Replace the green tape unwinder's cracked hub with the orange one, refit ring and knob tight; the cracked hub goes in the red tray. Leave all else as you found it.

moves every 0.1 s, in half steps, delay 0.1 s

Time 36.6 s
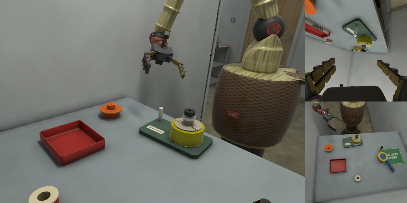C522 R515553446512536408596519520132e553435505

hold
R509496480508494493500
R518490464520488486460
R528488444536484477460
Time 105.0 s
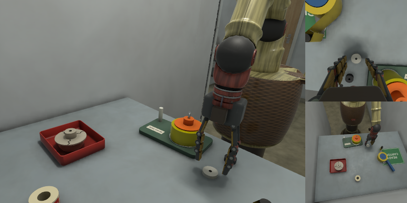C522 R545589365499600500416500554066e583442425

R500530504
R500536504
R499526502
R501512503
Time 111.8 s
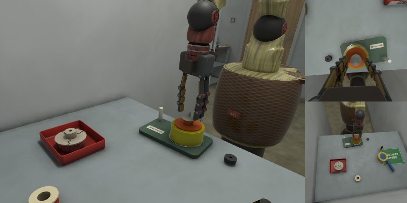C522 R533569402500600500430500572058e584422452

R533456475500470500500
R549480459500454500500
R556496456501444498500
R552498458500438500500
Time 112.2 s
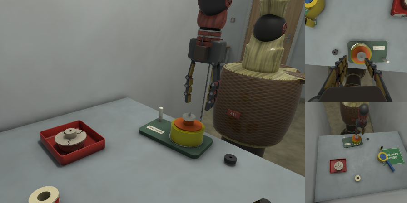C522 R540560397500600500416500555063e590418453

R546498464500436500500
R542498471498436499500
R539502472498438499500
R538508471498438499500
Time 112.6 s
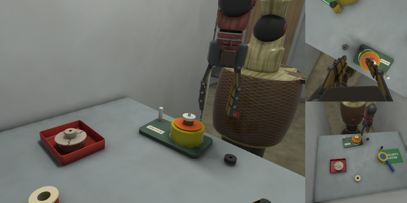C522 R550560389500600500401500511066e594418450

R537516473501438498500
R537526473501436498500
R534540473498436499500
R529556478498440499500
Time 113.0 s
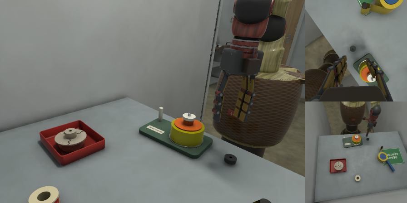C522 R558564383500600501405500470066e596421444

R521574487498448499500
R512582495498460499500
R504568500497478501500
R502544501497492501500
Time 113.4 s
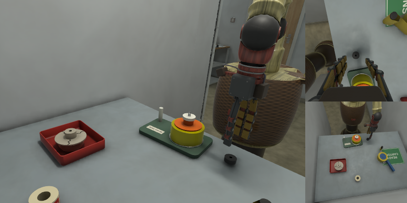C522 R563580378501600501428501431066e594429435

R501520503
hold
hold
R502508504500500500485
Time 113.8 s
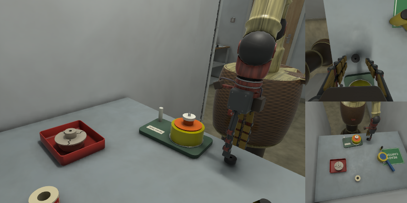C522 R563587378500600500430500428066e593433432

R502522504
R501532503
R499532502
R501528505
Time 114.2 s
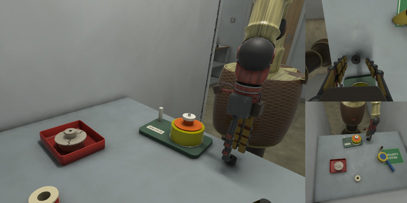C522 R563591378500600500430500428065e592436430

R501518505
R501506503
hold
hold
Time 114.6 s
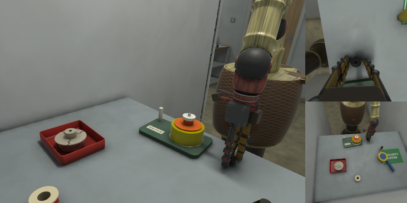C522 R564596378500600500430500428051e590439428

R501496503500500500473
hold
hold
hold
hold
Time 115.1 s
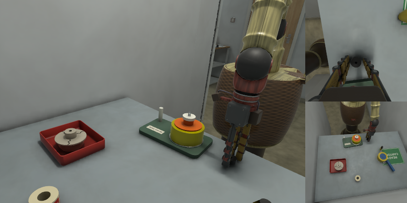C522 R564596378500600500430500428048e590439428

hold
hold
hold
hold
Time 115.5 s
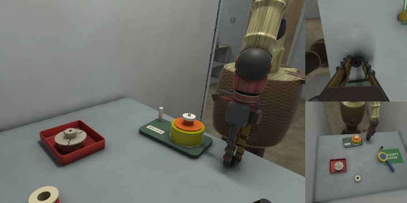C522 R564596378500600500430500428034e590439428

hold
hold
hold
R499480502
R499458502
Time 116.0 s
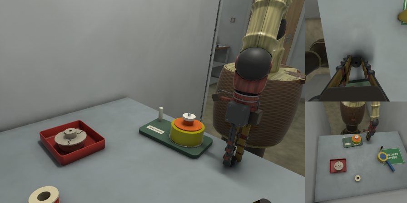C522 R564596378500600500430500428034e590439428

R499432502500490500500
R499416506500480500500
R492410509500464500500
R485412514500450500500
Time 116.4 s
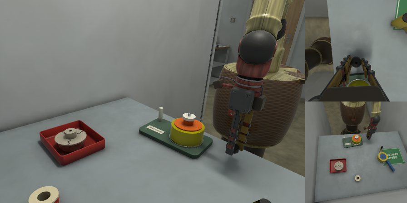C522 R563586378500600500434500425034e594431434

R477424519501444498500
R472438525501442498500
R466454531502442501500
R461464535502442501500
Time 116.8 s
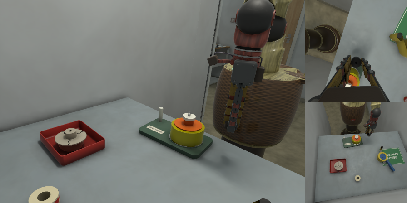C522 R559568382501600499471500404034e596422443

R454472540500442500500
R446478545500444500500
R437486553500450500500
R431492559502456501500
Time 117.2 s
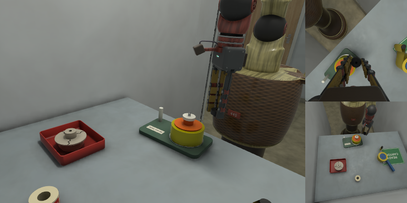C522 R549562390501600500513499401034e593419450

R436498555501472503500
R448504546501488503500
R469514530
R486522515
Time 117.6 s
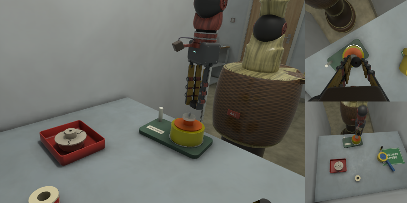C522 R536562401501600500535499406034e587419454

R497516505
hold
hold
hold
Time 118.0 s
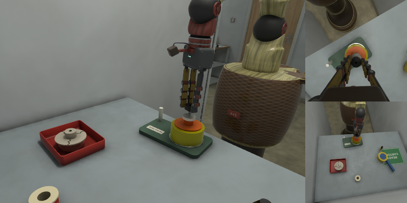C522 R534566402500600500535500406034e585421454

hold
hold
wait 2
R500498504
R498502503
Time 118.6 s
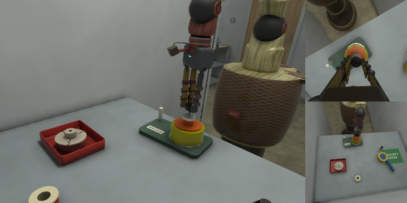C522 R534566402500600500535500406034e585421454

R499508502
R501514503
R502514504
hold
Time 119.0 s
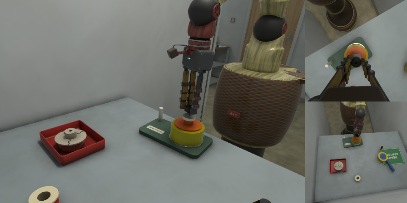C522 R534568402500600500535500406034e584422453

R501500503
hold
hold
R498496503498546499500
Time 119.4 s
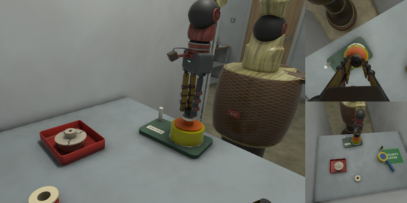C522 R534569402500600500535500406034e584423452

R498496503500594500500
R498496503500612500500
R498496503499612502500
R498496503499612502500
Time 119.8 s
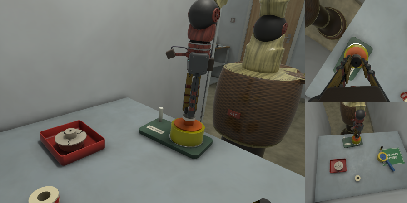C522 R534569402500600500481500402034e584423452

R500496504499612502500
R500496504499612502500
R500496504499612502500
R500496504499612502500
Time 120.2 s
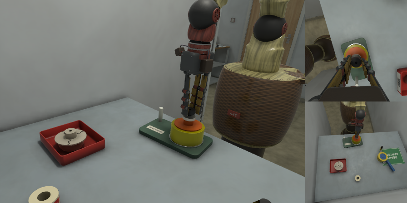C522 R534569402500600500414500448034e584423452

R500498504499612502500
R500498504499612502500
R500498504499612502500
R500498504499612502500
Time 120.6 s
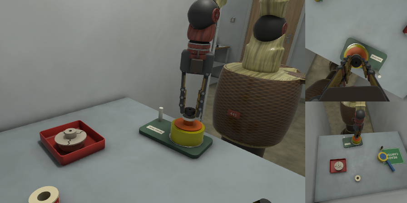C522 R534569402500600500404500529034e583423452

R500498504501612503500
R500498504501612503500
R501498505501612503500
R501498505502612501500
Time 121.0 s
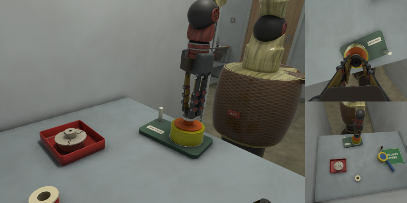C522 R533569402500600500457500590034e583423452

R501498505502612501500
R502500504502612501500
R501500503500612500500
R501500503500612500500
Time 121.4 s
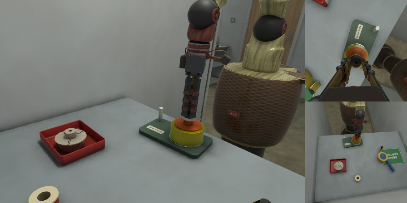C522 R533569402500600500539500592034e584423452

R501500503500612500500
R501500503500612500500
R501500503500612500500
R501500503500610500500
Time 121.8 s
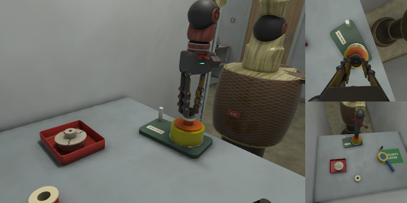C522 R534569402500600500594500533034e583423452

R501500503500604500510
R501500503500566500500
R501500503500524500500
hold
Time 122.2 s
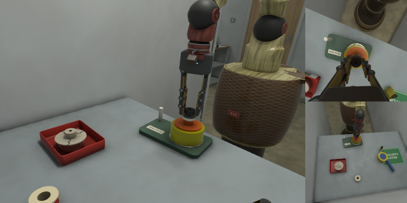C522 R534569402500600500595500467034e584423452

hold
hold
hold
hold
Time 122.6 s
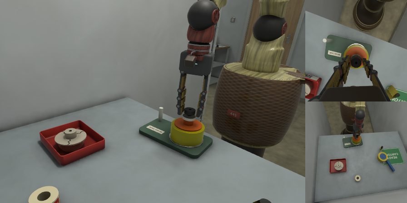C522 R534570402500600500593500464044e583423452

R499496502500454500500
R499498502500406500500
R501498503500388500500
R501496503500388500500
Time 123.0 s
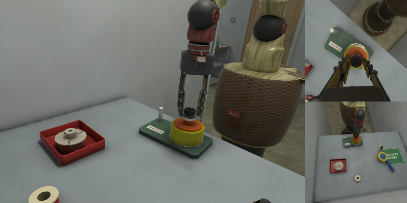C522 R534570402500600500600500507044e583424452

R501494503500388500500
R501496503500388500500
R498498503501390498500
R498498503501390498500
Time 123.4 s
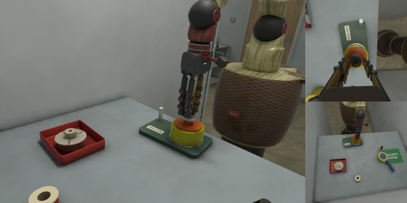C522 R534570402500600500569500572044e584423452

R499496502498388499500
R501494503498388499500
R501496503500388500500
R501496503500388500500
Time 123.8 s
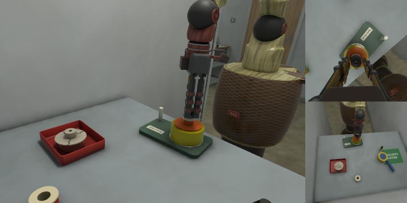C522 R533570402500600500483500599044e583423452

R501498503500388500500
R499496502500390500500
R501496503500390500500
R501496503500388500500
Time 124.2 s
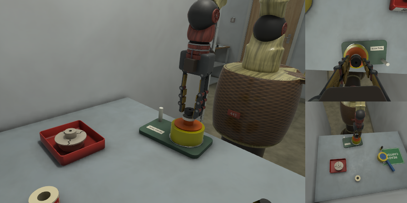C522 R533570402500600500422500562044e584423452

R501496503500388500500
R499496502500388500500
R499496502500388500500
R500498504500388500500
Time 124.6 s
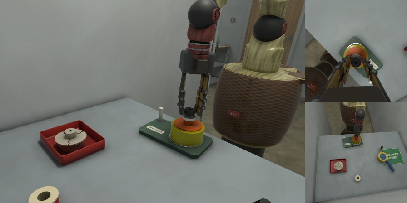C522 R533569402500600500404500473044e584423452

R501498503500388500500
R501496503500388500500
R501496503500390500500
R501496503500390500480
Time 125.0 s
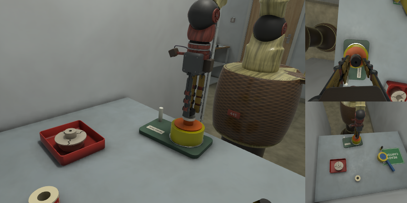C522 R533569402500600500456500410044e584423452

R499496502500388500500
R499496502500396500500
R501496503500434500500
hold
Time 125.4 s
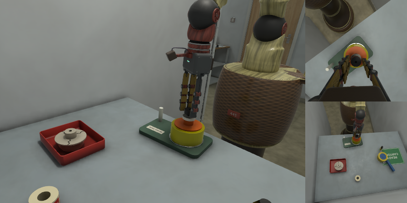C522 R533569402500600500530500405044e584423452

hold
R500498504498508499500
R500498504498546499500
R500498504500588500500
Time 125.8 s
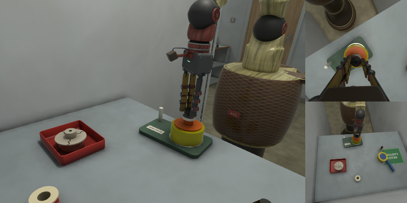C522 R533569402500600500533500405034e584423452

R501498503500610500500
R501498503500612500500
R501498503500612500500
R501498503500612500500
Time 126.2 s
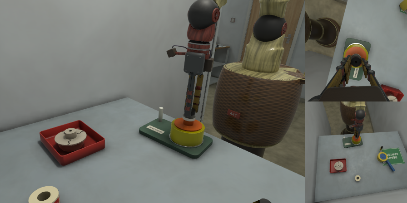C522 R533569402500600500452500412034e584423452

R501498503500612500500
R500498500500612500500
R500498500500612500500
R500498500499612502500
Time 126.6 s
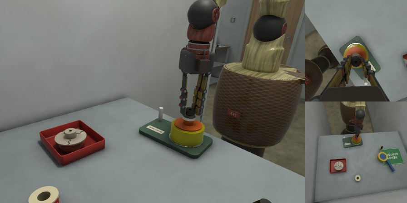C522 R533569402500600501403500477034e584423452

R500498500499612502500
R500498500499612502500
R498498499499612502500
R498498499499612502500
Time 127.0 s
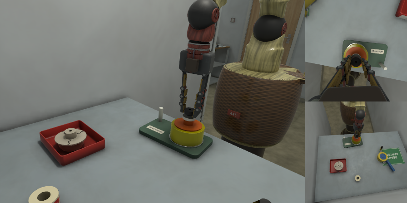C522 R534569402501600501418500557034e583424452

R497498501499612502500
R497498501499612502500
R497498501501612503500
R497498501501612503500
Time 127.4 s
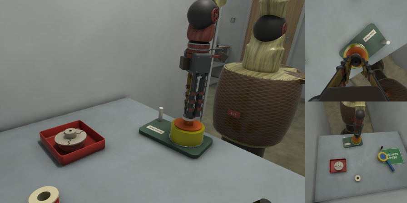C522 R534569402501600500488500599034e583424452

R497498501501610503500
R497498501499610502500
R496498502500612500500
R496498502500612500500
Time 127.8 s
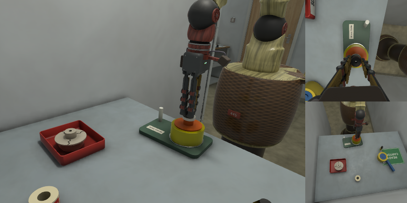C522 R534569402501600500565500576034e584424452

R496498502501612503500
R496498502502612501500
R498498503500612500500
R498498503499604502510
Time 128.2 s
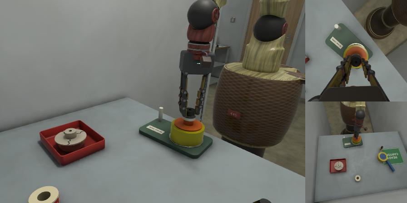C522 R534569402501600500600499503034e583424452

R498498503499566502500
hold
R498498503500504500500
hold
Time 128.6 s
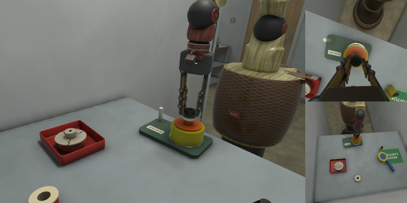C522 R533570402501600500593499464036e583424452

hold
hold
hold
R501496503500452500500
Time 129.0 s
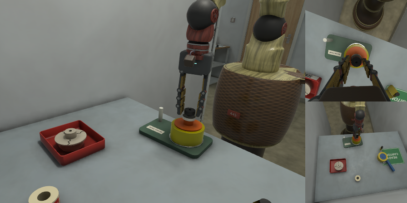C522 R533570402501600500593499463044e583424452

R501496503500406500500
R501498503500390500500
R501498503500390500500
R500498504498388499500
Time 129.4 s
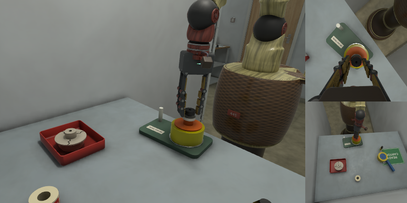C522 R533570402500600500596499527044e583424452

R500496504498388499500
R501496503500388500500
R501496503500388500500
R501498503498388499500
